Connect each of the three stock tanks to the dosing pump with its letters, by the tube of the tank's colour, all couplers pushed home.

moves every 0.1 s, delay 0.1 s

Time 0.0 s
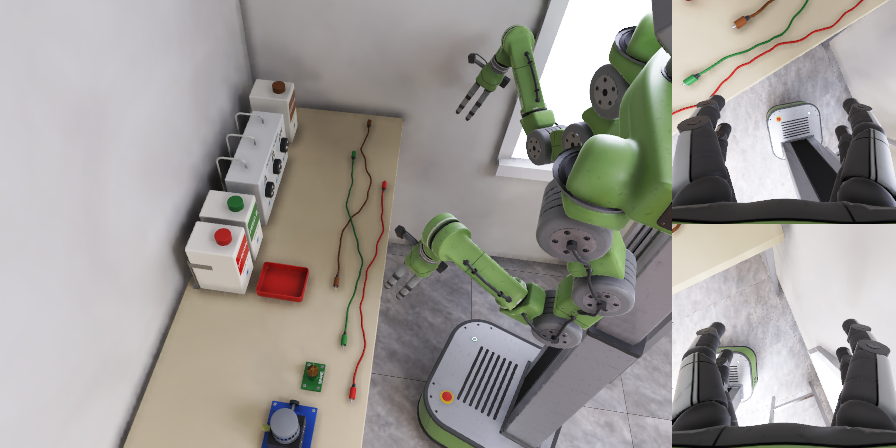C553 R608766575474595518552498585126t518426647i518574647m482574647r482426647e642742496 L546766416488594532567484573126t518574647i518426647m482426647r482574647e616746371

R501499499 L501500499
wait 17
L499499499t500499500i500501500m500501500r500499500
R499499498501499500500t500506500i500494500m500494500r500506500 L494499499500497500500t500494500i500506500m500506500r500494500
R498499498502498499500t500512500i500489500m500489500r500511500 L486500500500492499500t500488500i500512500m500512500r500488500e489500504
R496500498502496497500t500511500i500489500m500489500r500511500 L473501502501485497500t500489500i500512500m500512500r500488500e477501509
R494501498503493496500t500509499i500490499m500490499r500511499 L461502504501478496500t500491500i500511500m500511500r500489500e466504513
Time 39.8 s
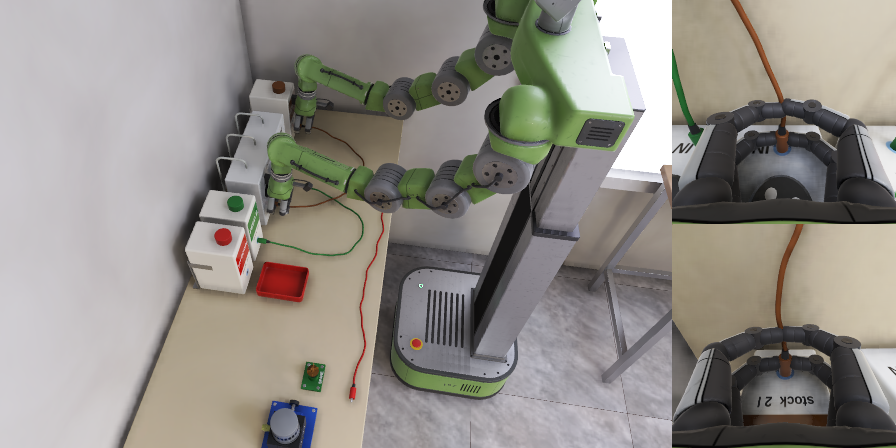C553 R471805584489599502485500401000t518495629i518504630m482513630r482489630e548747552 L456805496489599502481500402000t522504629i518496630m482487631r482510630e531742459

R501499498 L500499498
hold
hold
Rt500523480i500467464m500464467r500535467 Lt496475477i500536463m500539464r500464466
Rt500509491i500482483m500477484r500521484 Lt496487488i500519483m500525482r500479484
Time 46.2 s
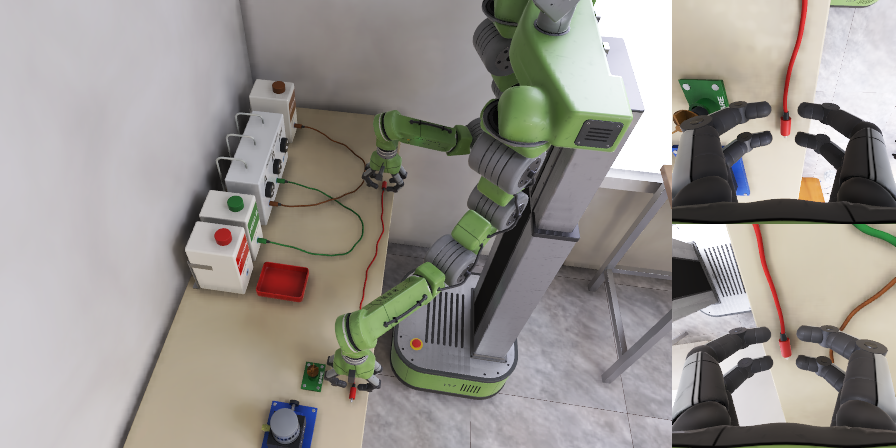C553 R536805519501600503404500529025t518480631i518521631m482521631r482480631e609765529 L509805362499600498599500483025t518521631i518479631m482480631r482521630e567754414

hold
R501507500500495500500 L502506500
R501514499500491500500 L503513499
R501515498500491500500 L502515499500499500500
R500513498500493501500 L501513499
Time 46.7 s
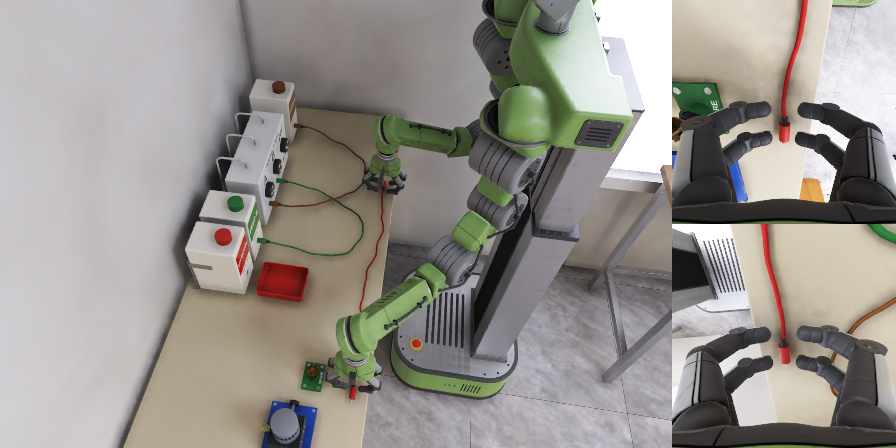C553 R536809518501600503402500521025t518480631i518521631m482521631r482480631e609766529 L510809361500600498599500483025t518521631i518479631m482480631r482521630e567755414

R501511500 L501510500
R501507500 L502507500
hold
R502501501
hold
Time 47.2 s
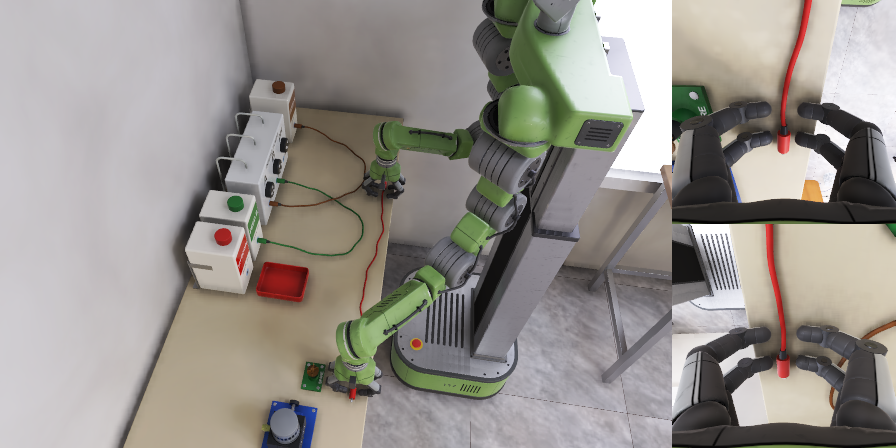C553 R536813518500600503401499517025t518480631i518521631m482521631r482480631e610768530 L510813361500600498599500484025t518521631i518480631m482480631r482521630e567757414

R501500501
Rt500501500i500497500m500497500r500503500 Lt500498500i500503500m500503500r500497500
Rt500504500i500495500m500495500r500505500 Lt500496500i500505500m500505500r500495500
Rm500495500r500505500 Lt500496500m500505500
Ri500495500m500495500r500505500 Lt500496500i500505500m500505500r500495500
Rt500503500i500495500m500495500r500505500 Lt500497500i500505500m500505500r500495500
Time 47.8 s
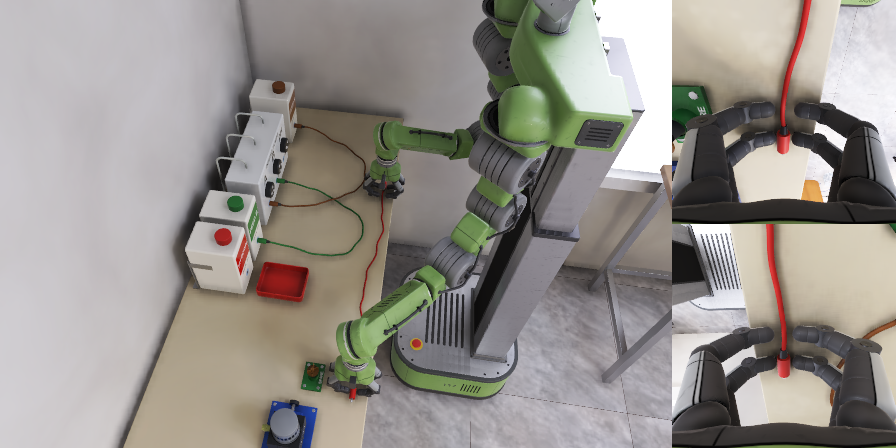C553 R536813518500600503401499517017t518484630i518516630m482516631r482484631e610768530 L510813361500600498599500484017t518517630i518484630m482484631r482516630e567757414

Ri500495500m500495500r500505500 Lt500497500i500505500m500505500r500495500
Rt500503500i500495500m500500499r500500499 Lt500497500i500505500m500500499r500501500
Rt500503500i500495500m500500499r500499499 Lt500496500i500505500m500500499r500501499
Rt500504500i500495500 Lt500496500i500505500
Rt500504500i500495500 Lt500496500i500505500
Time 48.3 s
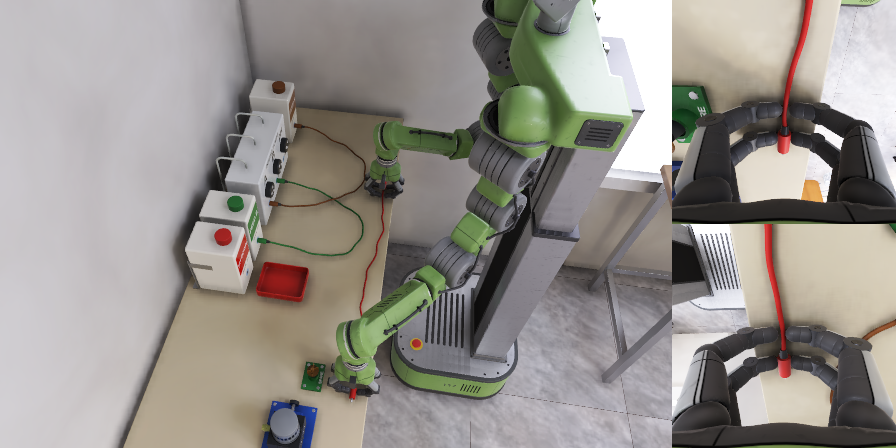C553 R536813518500600503401499517006t518488630i518509630m482515631r482485631e610768530 L510813361500600498599500484005t518512630i518491630m482486631r482515631e567757414

Rt500504500i500495500 Lt500496500i500505500
Rt500504500i500495500 Lt500496500i500505500
Rt500504500i500497500 Lt500498499i500501499
Rt500505496i500490494m500491496r500509496 Lt500489492i500517488m500517490r500483491
Rt500516487i500475479m500475483r500525483 Lt500479482i500531471m500531475r500469476
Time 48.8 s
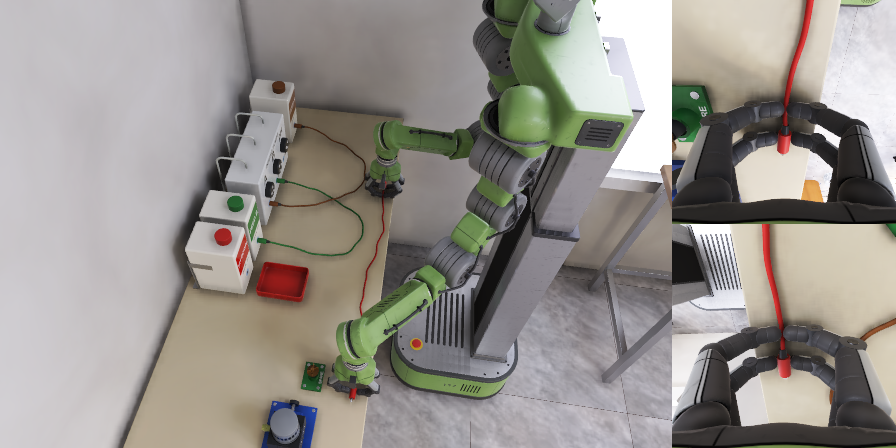C553 R536813518500600503401499517001t518490632i518507632m482514630r482485630e610767530 L510813361500600498599500484001t518509631i518492631m482486630r482515630e567757414

Rt500525477i500465462m500465468r500535468 Lt500474474i500537458m500537463r500463463
Rt500526475i500463458m500464464r500537464 Lt500474476i500536460m500536465r500464465
R501499500t501525477i500464461m500466467r500537465 Li500536462m500536466r500465467
R501497500t502525480i500464465m500466469r500536468 L501497501t500475478m500536467r500464468
R501494500t502524482i500466467 L501494501t501475477i500536462m500536466r500463467
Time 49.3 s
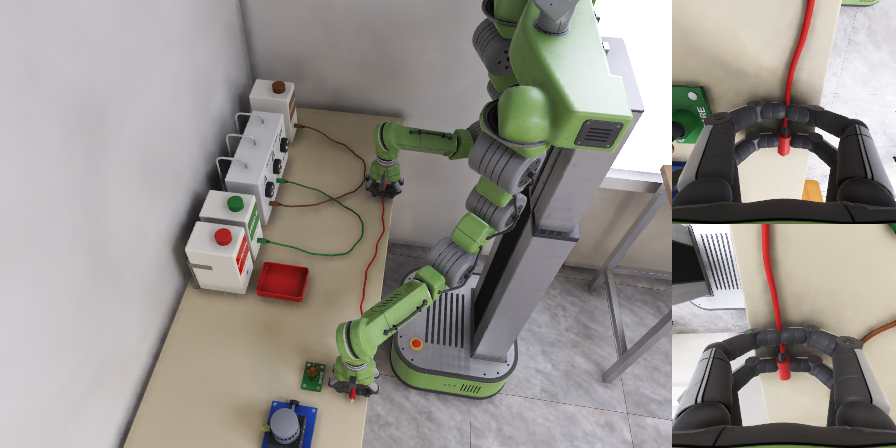C553 R536813518500600503401500517000t518493627i518503627m482511627r482488627e610768530 L510814361500600498599500484000t517507629i518495629m482489628r482513628e567757414

R501491500i500467466 L501490502t501474476i500537461m500537466
R501487499t499523480i500467464 L501486502t500474475i500537460r500462466
R500484499 L501483502m500537465
R501484499t498523479 L502483503r500462465
R501485499 L502485503
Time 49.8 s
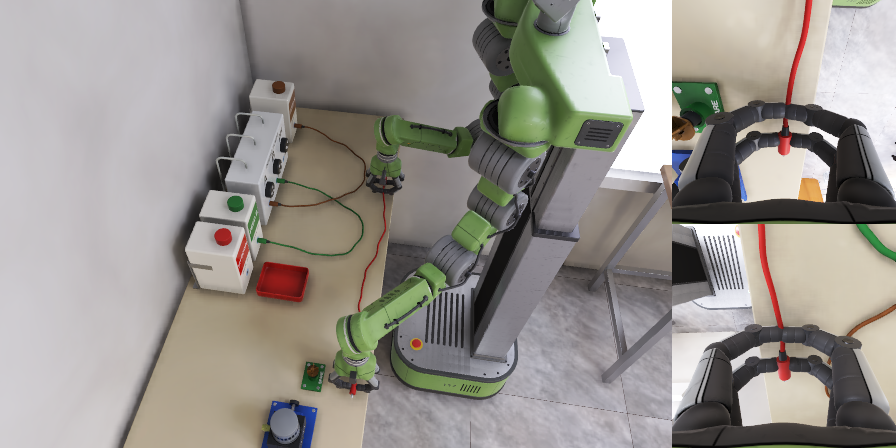C553 R536807517500600503401499517000t520495629i518503629m482511627r482488627e609766529 L510807362499600498599500484000t518505629i518496629m482490629r482513629e567755414

R500491499 L501491502t501475476
R501497500t502523479
Li500537461
Li500537460m500538464r500461465
Rt498523480 Li500538460
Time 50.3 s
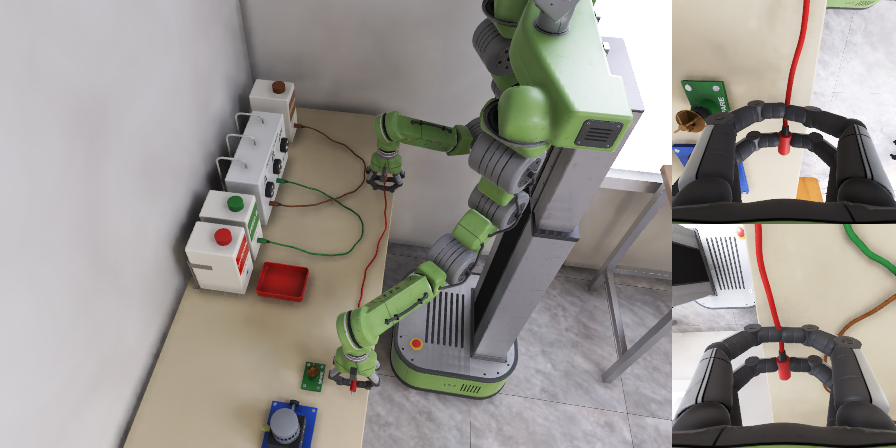C553 R536804517500600503401499517000t520494628i518503628m482511627r482488627e608765529 L510804362500600498599500484000t517504629i518496629m482490629r482513629e567754414

Lt502475475r500461464
Li500538459m500538463
Rt501524480 Lt502474475
hold
Lt502474474r500460463
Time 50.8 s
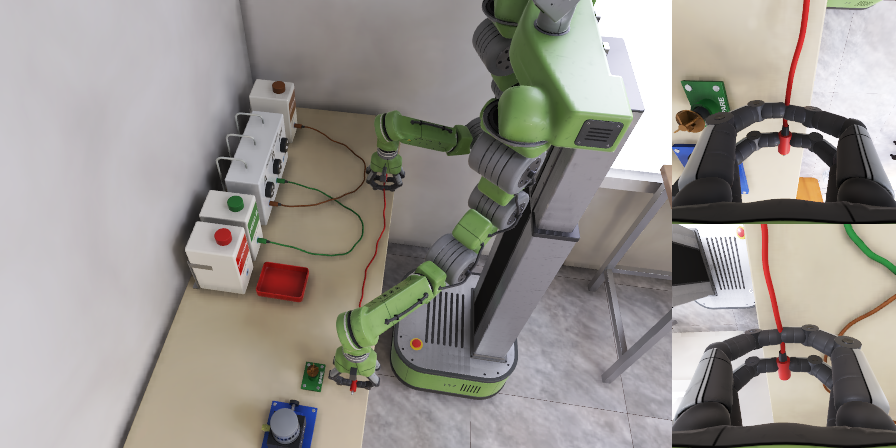C553 R536804517500600503401499517000t517494629i518503629m482511627r482488627e608765529 L510804362500600498599500484000t517504630i518495630m482490629r482513629e567754414

Rt500523479 Li500539458
R500499501t500523478 L501498500m500539462
R496493502500498502500i500466462 L501491500
R491485503500496504500e496495499 L501481501e499498499
R483473505500493508500 L501467501
R475462508500489511500 L500454501
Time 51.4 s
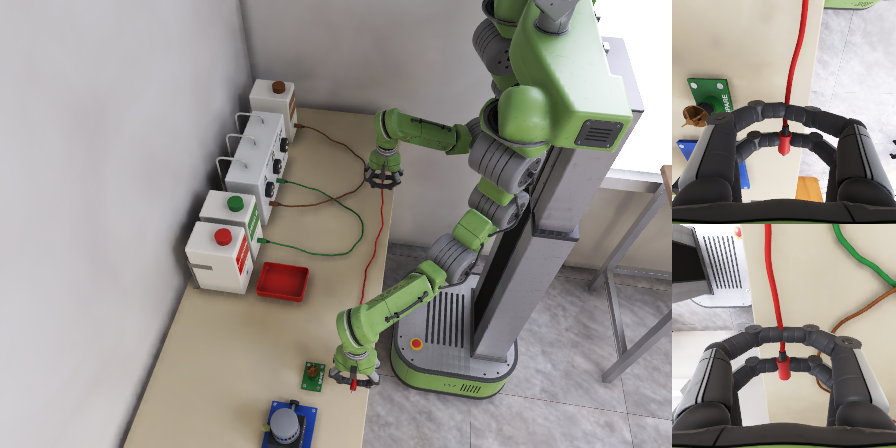C553 R534801517497600503401497514000t520495628i518504629m482511627r482488627e607764529 L510800362499600498599500484000t517504630i518496630m482490629r482513629e567754414

R470458510501487512500 L496451504499503501500
R468459512502486511500 L490454509498506501500
R467465513503485509500 L481463517496510502500
R466472514503484507500 L474473522495514504500
R469479513504485506500 L470483525495516505500
